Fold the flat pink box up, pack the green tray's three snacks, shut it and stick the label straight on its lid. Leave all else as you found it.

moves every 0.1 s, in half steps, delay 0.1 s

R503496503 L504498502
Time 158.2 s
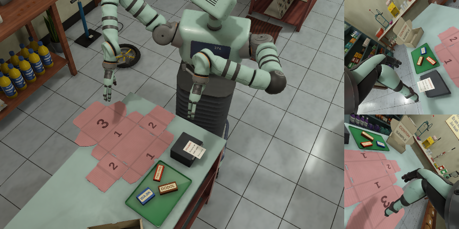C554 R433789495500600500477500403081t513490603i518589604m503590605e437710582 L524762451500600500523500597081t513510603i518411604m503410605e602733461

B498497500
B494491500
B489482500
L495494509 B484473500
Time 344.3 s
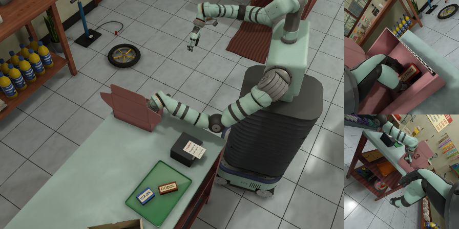C554 R533804589495600491447490416043t513511605i518567605m503567606e605788646 L472841498508600496590491458031t513484605i518441606m503440606e557810465

L504496499t500502500i500498500m500497500
Lt500504500i500496500m500496500
Lt500503500
Lt500501500i500497500
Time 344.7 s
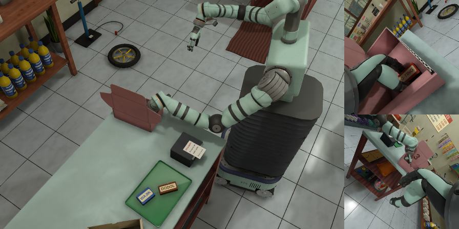C554 R533804589495600491447490416043t513511605i518567605m503567606e605788646 L472841498508600496590491458037t512486605i518437606m503437606e557810464

hold
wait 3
L503498497
hold
hold
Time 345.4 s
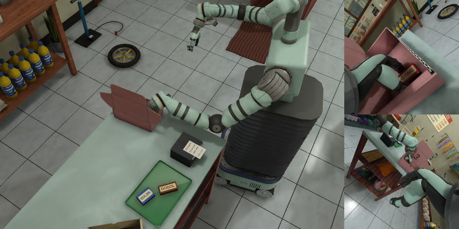C554 R533804589495600491447490416043t513511605i518567605m503567606e605788646 L473841497508600496590491458039t512487605i518435606m503435606e557810464

hold
L503464500
L503432500
L502422499
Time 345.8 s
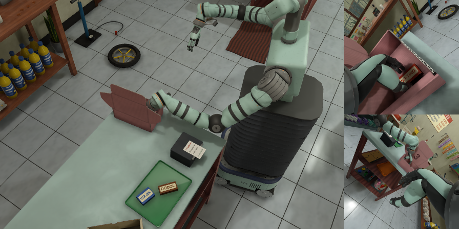C554 R533804589495600491447490416043t513511605i518567605m503567606e605788646 L473834497508600496590491458039t512487605i518435606m503435606e556809464

L502422499
L503420500
L509428495500502500500t500501500i499498500m500498500
L537458473495510504500t500507500i499492500m500492500
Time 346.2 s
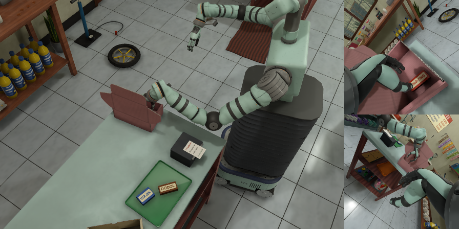C554 R533804589495600491447490416043t513511605i518567605m503567606e605788646 L473818497507600496590491457039t512487605i518435606m503435606e552804464

L568488447492518506500t500509500i500490500m500490500
L585500436491520508500e557544443
L587504432491520508500e564540443
L584506432491522508500e566530439
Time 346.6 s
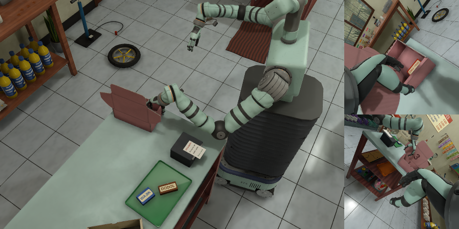C554 R533804589495600491447490416043t513511605i518567605m503567606e605788646 L489817484500599489584494445057t512495605i518426606m503426606e564812452

L580504427489522509500e569522436
L572506424489522509500e572516439
L564506417489524509500e573512444
L555506409490524510500e572508452
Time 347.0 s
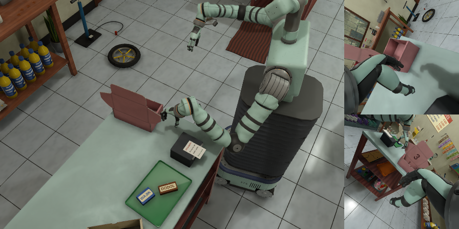C554 R533804589495599491447490416043t513511605i518567605m503567606e605788646 L505818467489598482573496432058t512496605i518425606m503425606e580817439

L546506404490524513500e568506460
L535506400490526513500e559502468
L522506397490524513500e545500476
L508504396492522512500e527496483
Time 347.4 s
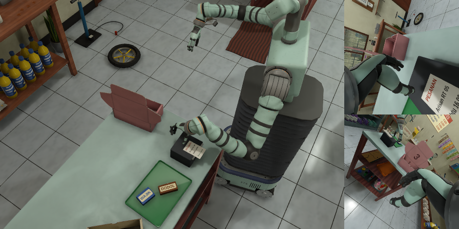C554 R533804589495599491447490416043t513511605i518567605m503567606e605788646 L512819445475594479559498420058t512496605i518425606m503425606e594818431

L498504396493522513500e510492484
L488504396493522513500e496486485
L478504400493520513500e479482486
L471504400493520513500e465476485
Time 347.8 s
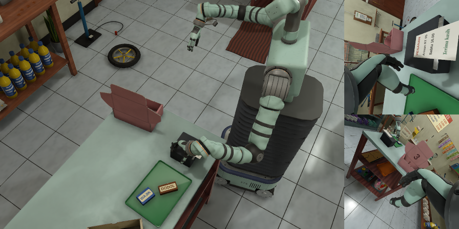C554 R533803589495600491447490416043t513511605i518567605m503567606e605788646 L508821422462590480545500411058t512496605i518425606m503425606e593815428

L468504400494520512500e456468484
L466502401496518514500e448458483
L468502410494516512500e448454483
L482500445493510508500
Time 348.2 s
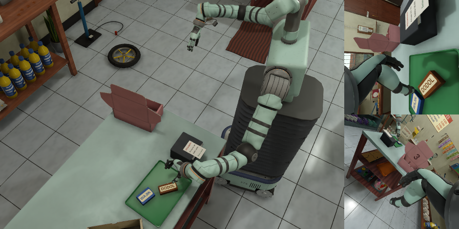C554 R533804589495600491447490416043t513511605i518567605m503567606e605788646 L501822400451586485531501405058t512496605i518425606m503425606e583806423

hold
hold
L504496502500498500500
L503502500
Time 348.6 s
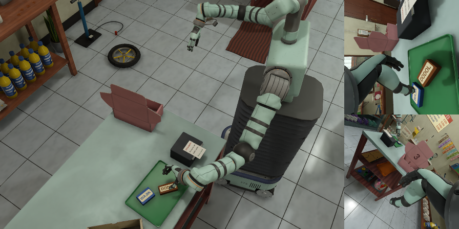C554 R533804589495600491447490416043t513511605i518567605m503567606e605788646 L500822398449585484529500404058t512496605i518425606m503425606e582804423

L503526500
L504552502
L505562503
L505560503
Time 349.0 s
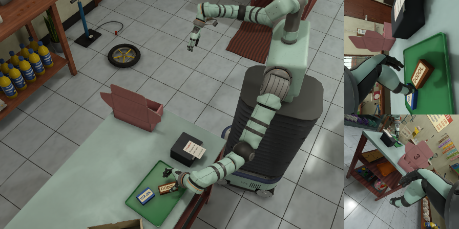C554 R533804589495600491447490416043t513511605i518567605m503567606e605788646 L500834398449585485530500404058t512496605i518425606m503425606e582808426

L504544502
L503530500t500497500i500501500m500503500
L501514502t500495500i500504500m500505500
L501504502
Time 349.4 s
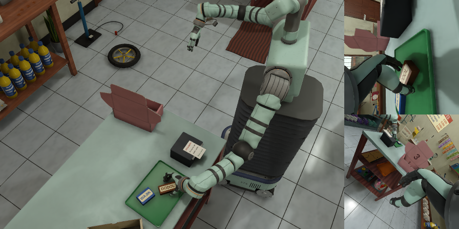C554 R533804589495600491447490416043t513511605i518567605m503567606e605788646 L500841398449585485530500405054t513494605i518427606m503428606e582809428

Lt500496500i500504500m500505500
Lt500496500i500504500m500505500
Lt500496500i500504500m500506500
Lt500496500i500504500m500506500
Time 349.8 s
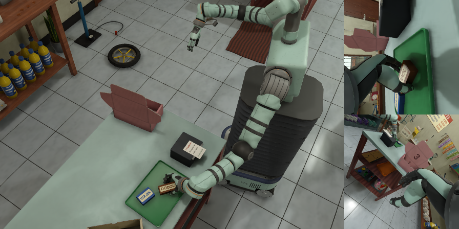C554 R533804589495600491447490416043t513511605i518567605m503567606e605788646 L500841398449585484530500405044t513489605i518432606m503434606e582810428

Lt500496500i500505500m500506500
Lt500496500i500505500m500506500
Lt500499500i500506500m500501500
Lt500501500i500506500m500500499
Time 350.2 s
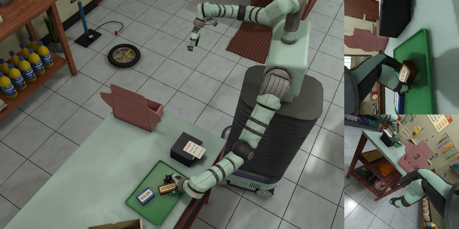C554 R533804589495600491447490416043t513511605i518567605m503567606e605788646 L500841398449585484530500405037t513487605i518437606m503438606e582810428

Li500506500
Lt500494499i500503499m500504499
L503488500t501488498i500504498m500505499
L503450500t501484497i499506498m500506499
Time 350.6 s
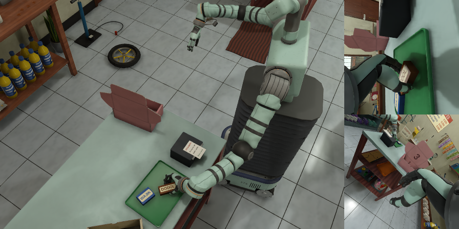C554 R533804589495600491447490416043t513511605i518567605m503567606e605788646 L500840398449585484530500405035t513487604i518440605m503439605e582809427

L503410503t501486498e497482484
L502392506500498500500i499508499e495476481
L501390507500496500500
L498392510500492500500
